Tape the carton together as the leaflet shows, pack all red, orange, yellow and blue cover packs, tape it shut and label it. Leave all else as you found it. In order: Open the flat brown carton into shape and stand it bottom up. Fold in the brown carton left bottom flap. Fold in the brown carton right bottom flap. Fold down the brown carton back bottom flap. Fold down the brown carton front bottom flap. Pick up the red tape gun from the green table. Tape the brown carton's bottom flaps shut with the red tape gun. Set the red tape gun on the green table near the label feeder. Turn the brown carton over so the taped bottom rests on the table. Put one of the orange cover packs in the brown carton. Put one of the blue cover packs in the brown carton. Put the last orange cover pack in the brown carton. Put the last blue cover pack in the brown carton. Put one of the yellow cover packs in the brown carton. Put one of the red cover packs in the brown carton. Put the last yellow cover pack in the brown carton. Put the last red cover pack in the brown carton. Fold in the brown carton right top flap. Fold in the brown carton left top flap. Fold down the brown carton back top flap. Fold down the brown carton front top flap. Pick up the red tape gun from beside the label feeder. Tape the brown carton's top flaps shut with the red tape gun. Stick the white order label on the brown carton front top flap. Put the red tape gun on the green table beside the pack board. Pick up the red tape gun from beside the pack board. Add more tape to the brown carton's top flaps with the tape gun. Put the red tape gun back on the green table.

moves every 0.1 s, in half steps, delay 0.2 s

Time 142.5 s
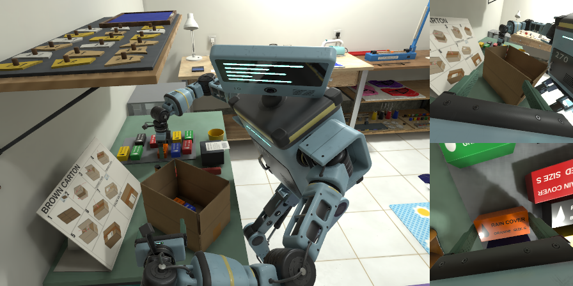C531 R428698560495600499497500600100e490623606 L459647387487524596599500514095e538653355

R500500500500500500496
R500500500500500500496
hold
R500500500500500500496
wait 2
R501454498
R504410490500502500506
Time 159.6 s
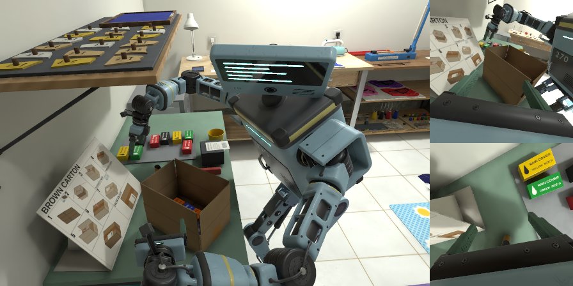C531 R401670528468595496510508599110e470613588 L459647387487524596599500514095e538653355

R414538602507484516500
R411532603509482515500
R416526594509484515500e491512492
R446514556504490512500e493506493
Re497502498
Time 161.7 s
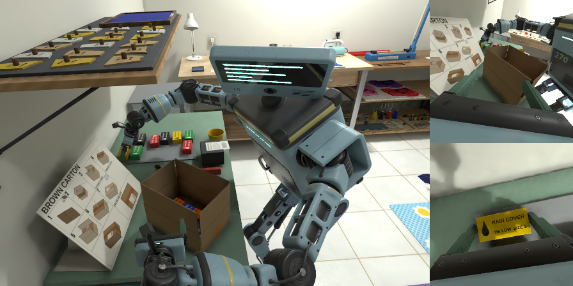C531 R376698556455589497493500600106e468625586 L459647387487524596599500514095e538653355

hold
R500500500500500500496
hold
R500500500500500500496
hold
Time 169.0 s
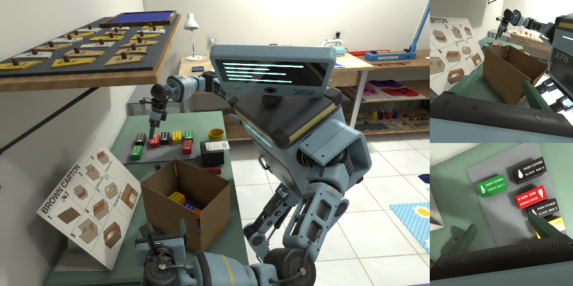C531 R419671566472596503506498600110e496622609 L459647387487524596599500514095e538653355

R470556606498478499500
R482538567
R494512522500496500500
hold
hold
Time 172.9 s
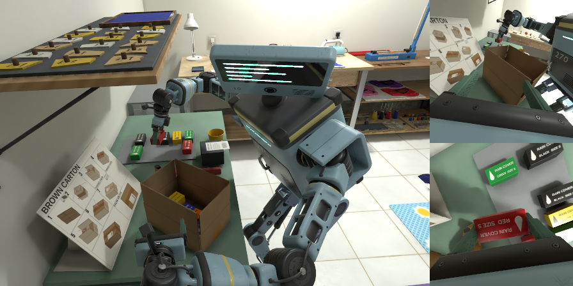C531 R428667542475597504516500599094e484617602 L459647387487524596599500514095e538653355

R541452384498514499500
R542452383498514499500
R542454383500516500500e438444403
R541456384500516500500
R543458381500516500500
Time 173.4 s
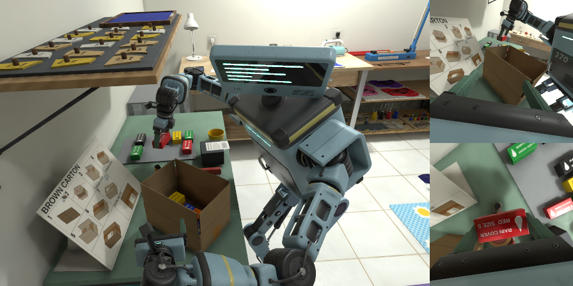C531 R439654511477597507529500596094e466604580 L459646387487524596599500514095e538653355

R541464380498516499500
R541470380500516500500e473456373
R544476379500516500500e484458373
R545484377500518500500e493468366
R543492376500520500500e502478367
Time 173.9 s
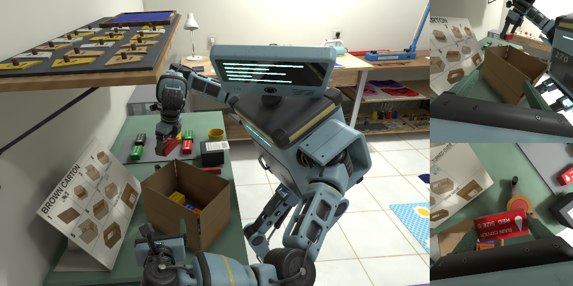C531 R451645480478597511544499590094e457592547 L459647387487524596599500514095e538653355

R542510378499520502500
R539532390499518502500
R527568425499514502500
R513604463
R501624491
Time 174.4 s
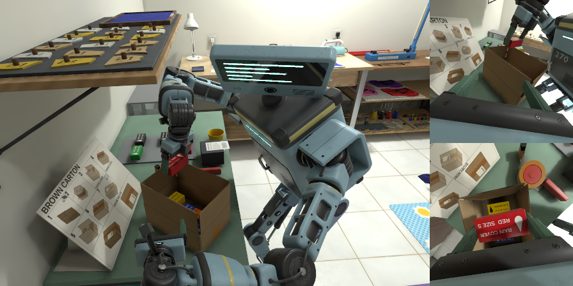C531 R462648448479597516559500581094e459592514 L459647387487524596599500514095e538653355

R498630499
R500624500
R500614500500500500500e494554482
R500584500
R500552500
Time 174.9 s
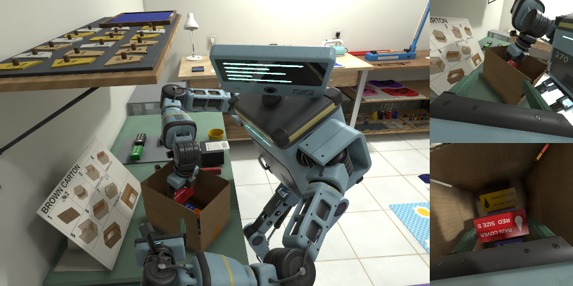C531 R463680446480597516560500580094e456609509 L459647387487524596599500514095e538653355

R500522500
hold
R500500500
hold
R500500500500500500512
hold
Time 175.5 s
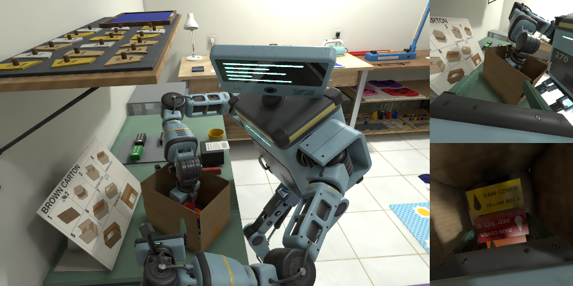C531 R463690446479597516560500580094e456612508 L459647387487524596599500514095e538653355

hold
hold
R500490500
R500444500
R499394502
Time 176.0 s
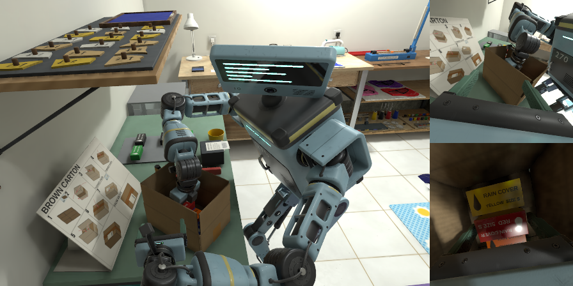C531 R463690446479597516560500580106e456612508 L459647387487524596599500514095e538653355

R501370503
R502370501
R501372503
R498384515501498498504
R491422556500490496500e501458564
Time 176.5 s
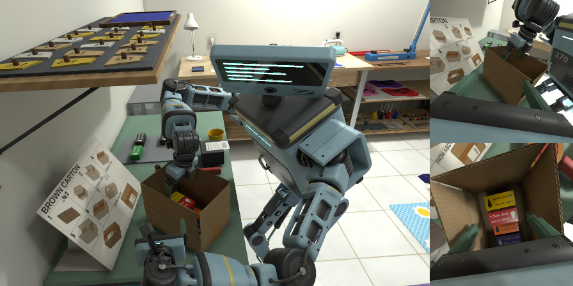C531 R463658446479597515560500580106e458596513 L459647387487524596599500514095e538653355

R487466598500482493500
R483492623500480493500
R481504629500480493500
R481512629500482493500
R482516628500482496500
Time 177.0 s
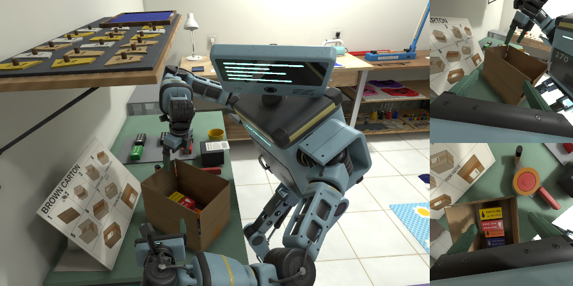C531 R459647471482598512548498588110e456592541 L459647388487524596599500514095e538653355

R482518628500482496500e530532638
R482520628500484496500e543536637
R482522628499484494500e556544633
R482524628499484494500
R483528626500484496500
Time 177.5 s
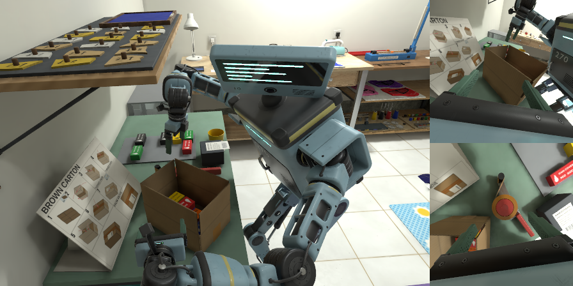C531 R454652506485599508533497594110e465603578 L459646387487524596599501514095e538653355

R482530625500484496500
R482532625500484496500
R482532625500484496500
R482534625499484497500
R482538625499484497500
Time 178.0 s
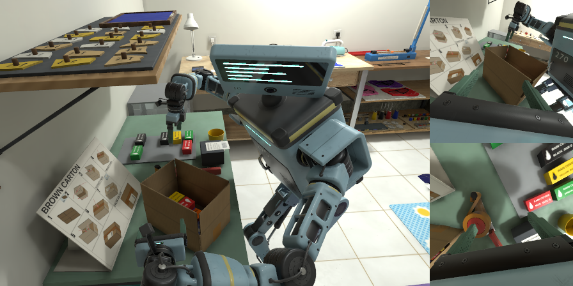C531 R450660539489599505518497598110e489617605 L459647387487524596599500514095e538653355

R484540622499482497500e589536538
R484544622499482497500e579534528
R483546623498482496500e570532520
R483548619498480496500
R482552616499478497500
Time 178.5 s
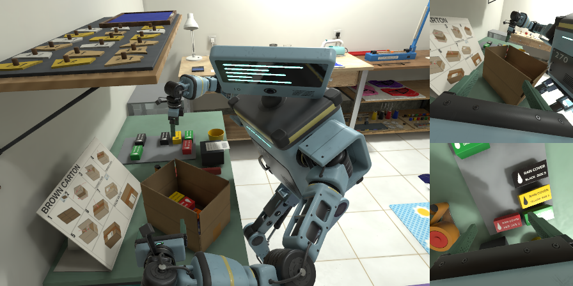C531 R445671572493600501502499600110e512627615 L459646387487524596599501514095e538653355

R485554608499480497500
R491534567499488497500
R497512524
hold
hold
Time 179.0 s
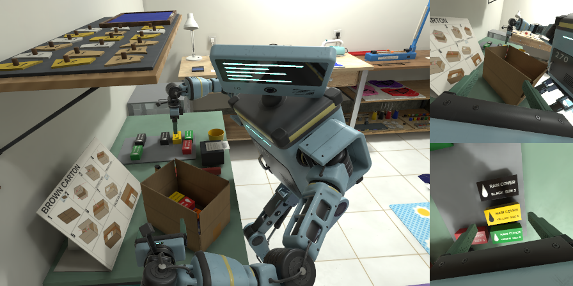C531 R442681594496600499489501599110e518628617 L459647388487524596599500514095e538653355

hold
R502540501500502500500e503508499
R504576500500504500500e503510499
R503582502
R502564501
